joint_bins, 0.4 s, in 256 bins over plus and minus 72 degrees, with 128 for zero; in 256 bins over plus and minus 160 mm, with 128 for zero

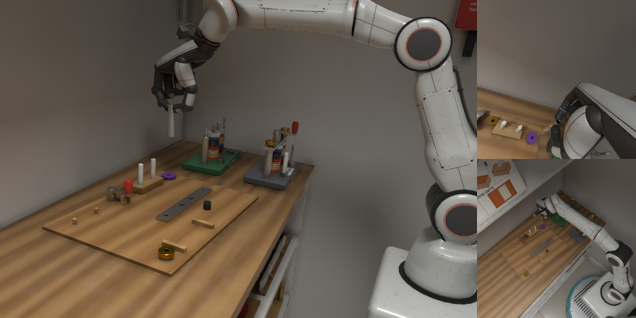R joints -8 18 73 -33 64 10, 748 72 1048, 0 0 -100, 97 -24 0, 3, tips 25 48 154, 26 82 157, 9 64 90, -15 60 80, -31 59 72. Torso joints 363. Base. Camera 168 930 1276, 39 -87 -31, -90 -43 9

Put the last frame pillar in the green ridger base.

141 128 125 124 134 130 0 128 128 128 128 128 128 128 128 128 128 128 128 128 128 128 128 128 128 128
